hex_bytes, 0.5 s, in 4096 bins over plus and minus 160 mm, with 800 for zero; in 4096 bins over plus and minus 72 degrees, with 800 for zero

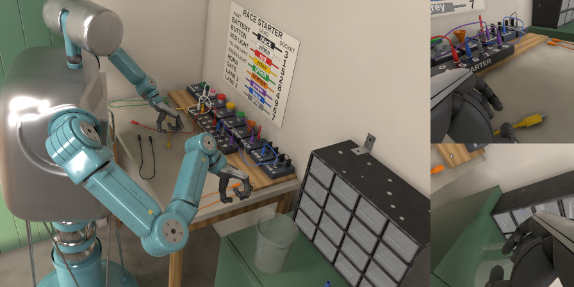R 144 860 919, 16 91 -39, 93 0 38, 12, tips 18 28 107, 17 66 108, 6 44 75. L -99 966 1409, 3 81 -59, -100 0 -6, 13, tips 17 -27 106, 17 -66 108, 7 -44 75. Base. Camera 994, 5 58 82, 100 -9 0

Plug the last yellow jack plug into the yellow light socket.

800800800800800800E0E8008008008008008008008008008DC7F49B27EF7F8804DCB800800800800800800800800800800800800
